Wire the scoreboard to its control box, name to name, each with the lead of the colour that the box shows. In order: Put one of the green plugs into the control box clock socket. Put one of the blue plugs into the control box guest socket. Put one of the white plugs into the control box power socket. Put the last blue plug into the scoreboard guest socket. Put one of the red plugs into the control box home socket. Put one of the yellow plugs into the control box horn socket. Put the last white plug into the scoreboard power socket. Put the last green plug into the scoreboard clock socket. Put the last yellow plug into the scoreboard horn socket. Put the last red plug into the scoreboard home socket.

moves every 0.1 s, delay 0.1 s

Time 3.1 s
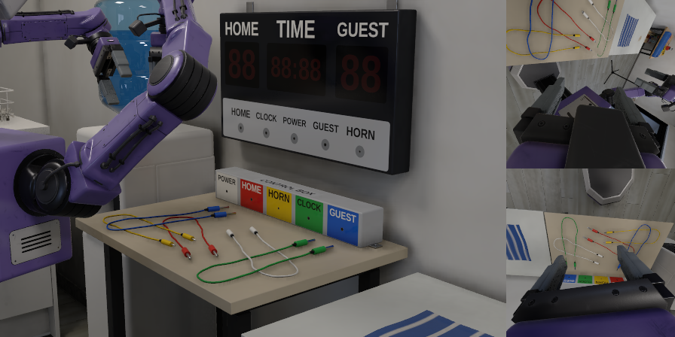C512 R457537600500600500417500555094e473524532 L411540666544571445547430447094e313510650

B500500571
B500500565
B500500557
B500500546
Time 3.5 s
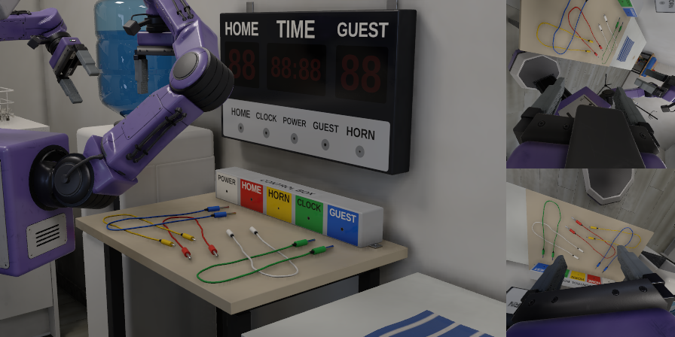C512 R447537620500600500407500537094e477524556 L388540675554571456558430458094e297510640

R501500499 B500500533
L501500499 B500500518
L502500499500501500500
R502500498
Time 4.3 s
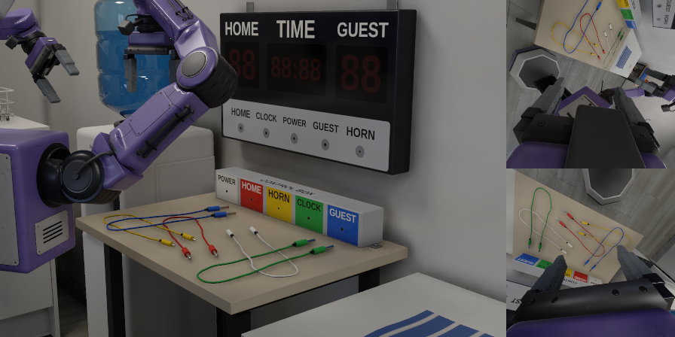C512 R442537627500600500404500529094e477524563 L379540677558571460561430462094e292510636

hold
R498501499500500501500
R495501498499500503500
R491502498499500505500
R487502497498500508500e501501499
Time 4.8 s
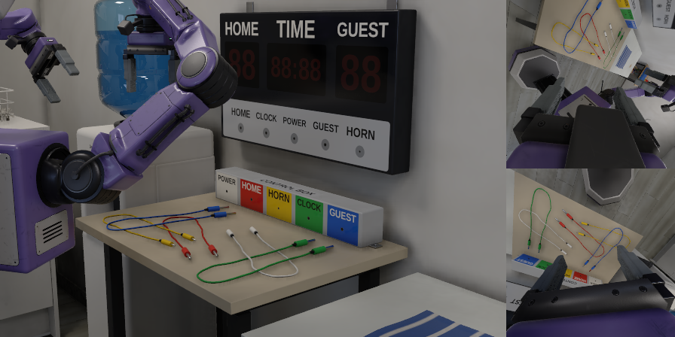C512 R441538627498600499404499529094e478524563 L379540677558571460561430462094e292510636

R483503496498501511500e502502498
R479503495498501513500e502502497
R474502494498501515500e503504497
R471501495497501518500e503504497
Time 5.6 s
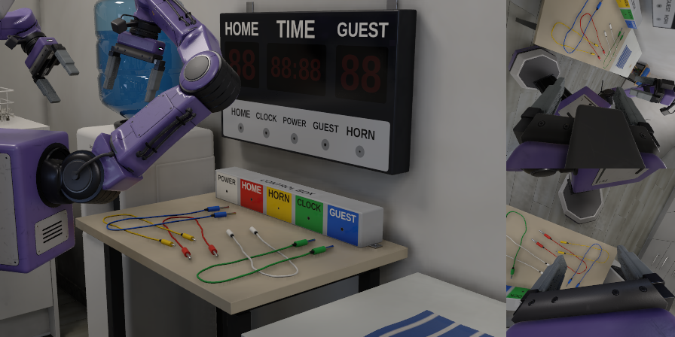C512 R427539624469595495409472531094e479526562 L379540677558571460561430462094e292510636

R458486503501504529500e506508495
R458482506501505530500e506509495
R459477510503506532500e506509495
R461472514504508533500e507510495
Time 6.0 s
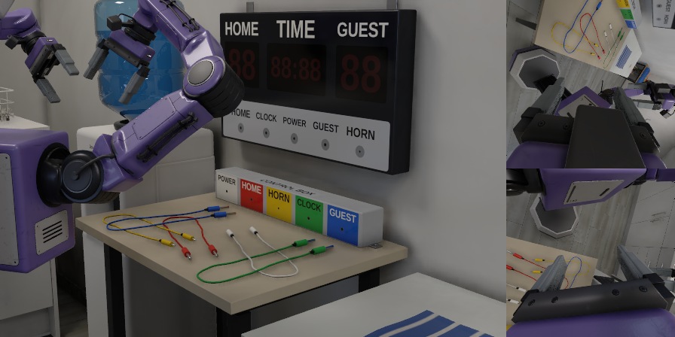C512 R412534625439579497425444535094e481529560 L379540677558571460561430462094e292510636

R464467519506510534500e507511494
R469463524507512535500e507511494
R476460528508514536500e508513493
R483457533509517536500e508513493
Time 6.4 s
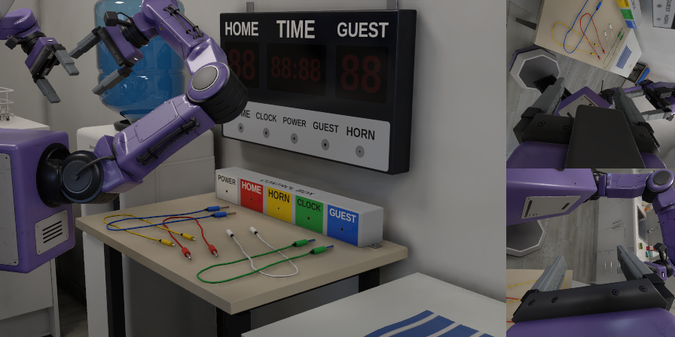C512 R401524630415552508454420538094e483532558 L379540677558571460561430462094e292510636

R492455537510520535500e508514493
R502455541511523534500e507514493
R512456544511526533500
R523459546510529532500
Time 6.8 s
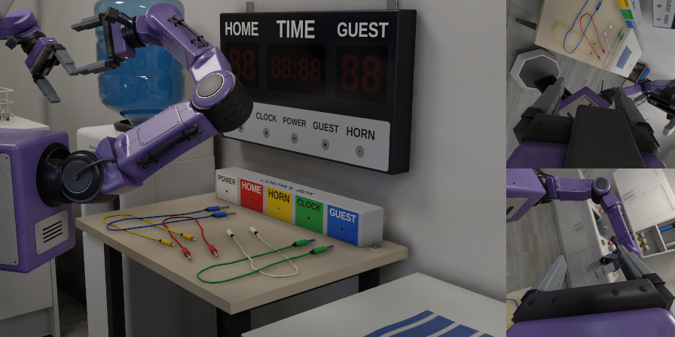C512 R398511642406516530495406534094e485536556 L379540677558571460561430462094e292510636

R534464547508531530500
R544469547507534529500
R552475545504536528500
R558481541502537527500
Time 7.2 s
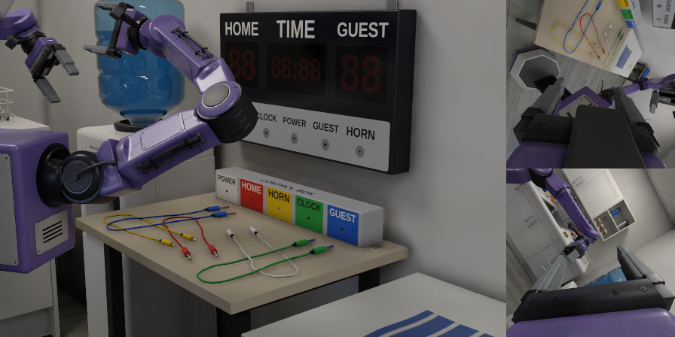C512 R408499657421484560535409521094e488541555 L379540677558571460561430462094e292511636

R563487535498537527500
R566493529495536527500e503508494
R567498522492535528500e502506495
R567505516489533530500e502506497
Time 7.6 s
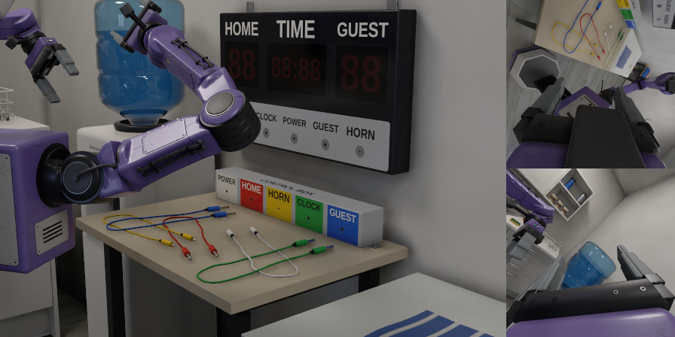C512 R427495668457467584565424503094e489543553 L379540677558571460561430462094e292510636

R564513509486532531500e501504499
R560519503485530533500
R555525496484528533500
R550531490483527533500e499498499
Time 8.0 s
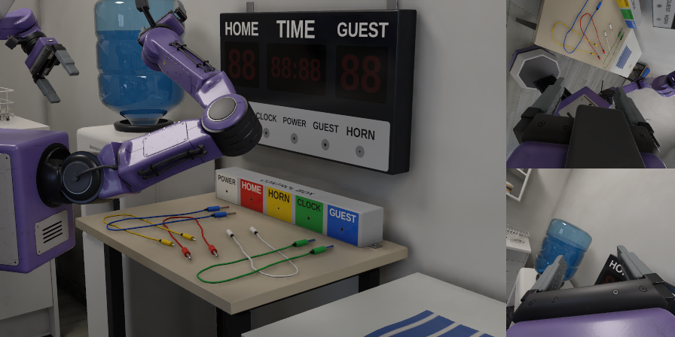C512 R447498671499473596584448487094e489544552 L379540677558571460561430462094e292510636

R545537485483526532500e499498499
R539543481482526531500e499497500
R534547477482525530500e499497500
R527550473481524529500e499496500
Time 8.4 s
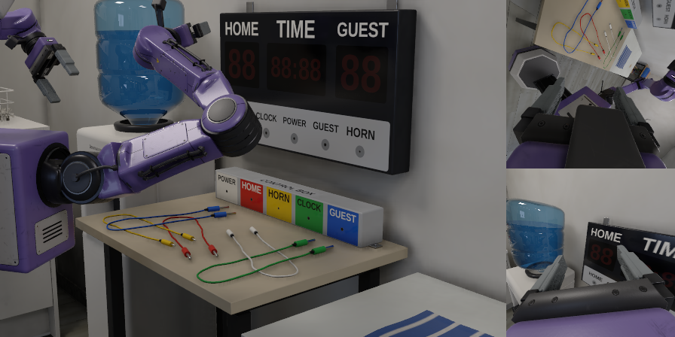C512 R460508668528493596591471471094e489545552 L379540677558571460561430462094e292510636

R522551470481523527500e499497501
R516551468481522526500
R512550466481521524500
R507547465482519522500
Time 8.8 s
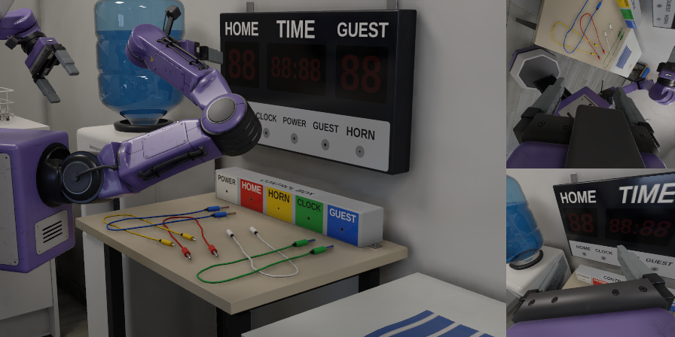C512 R468526658550526583586492450094e489544552 L379540677558571460561430462094e292510636

R503544464483518521500e499498501
R499540465484517519500e499497502
R496537466484516518500e499497503
R494532468486515516500
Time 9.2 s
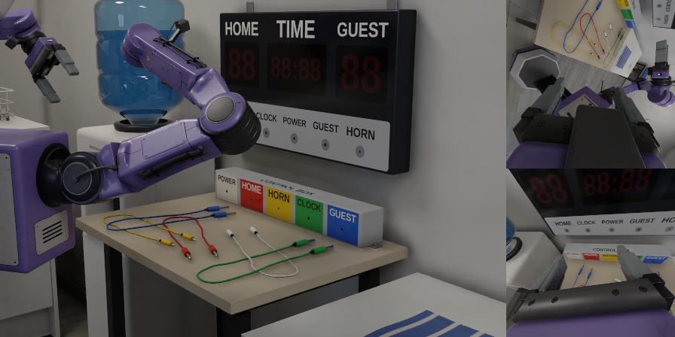C512 R470538649555549568578499437094e489544552 L379540677558571460560430462094e292510636

R493528470487513514500
R492524473488512513500
R492520476490510511500
R493516480491509509500e500498502
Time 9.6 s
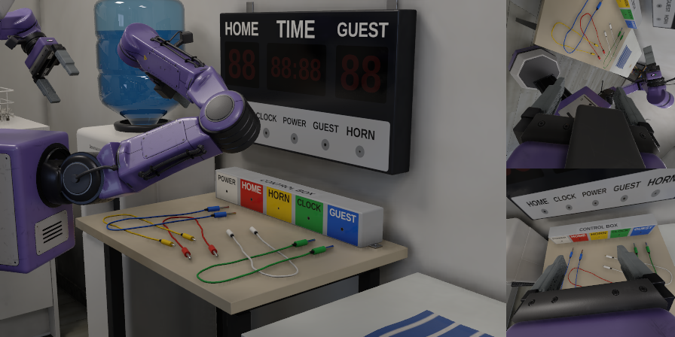C512 R468547639555566551567501426094e488543552 L379540677558571460560430462094e292511636

R493513484493507507500
R495510488495505506500
R496507491496504504500
hold
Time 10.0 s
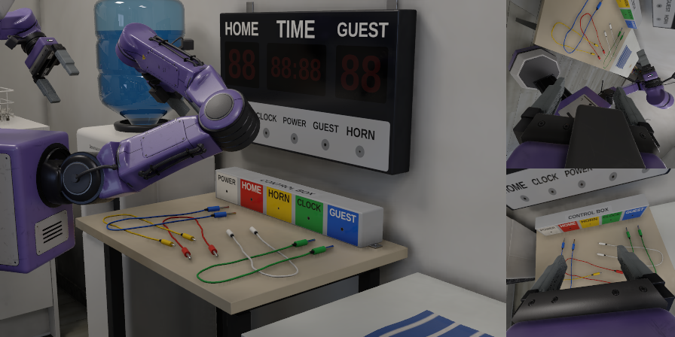C512 R466552633552575540561500420094e488542552 L379540677558571460561430462094e292510636

R499501497499501501500
hold
hold
R501501500500500500460
R505505499500500500460
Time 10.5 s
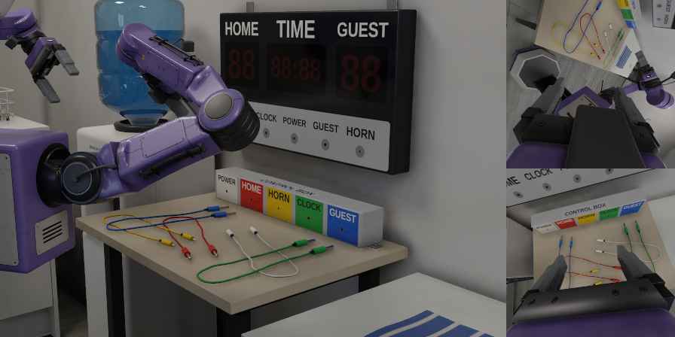C512 R466553632552577538559500420094e488542552 L379540677558571460561430462094e292510636

R511510497501500499460e507519498
R523520495501499498487e513539494
R535530492502499497500e514557490
R545538490502499497500
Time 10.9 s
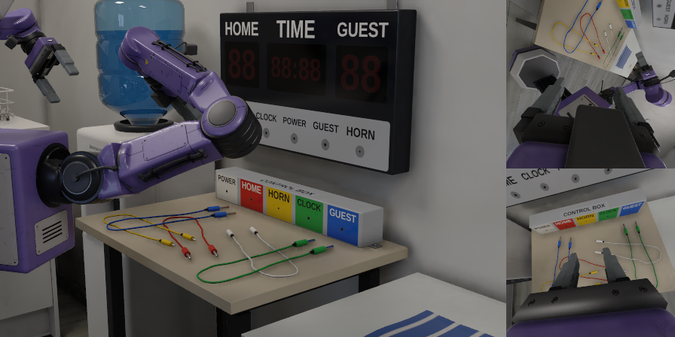C512 R470556631552576539560500420046e491552550 L378540677558571460560430462094e292510636

R550543488503500497500
R552545487503500496500e496576467
R552546487503500496500
R553546486502500495500
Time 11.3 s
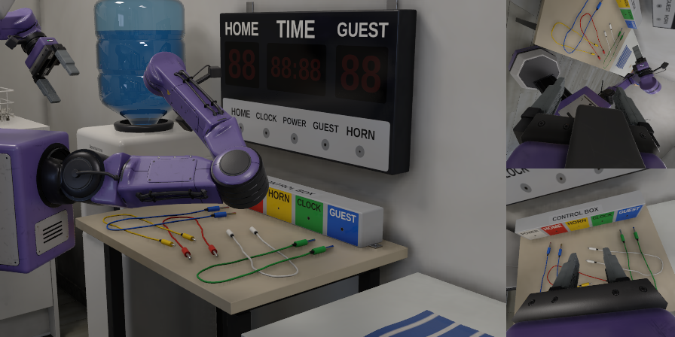C512 R485570628554573542561501421046e492576542 L379540677558571460561430462094e292511636

R554546486502500495500
R554546486503499495500
R553547487503499495500
R552547488503499496500
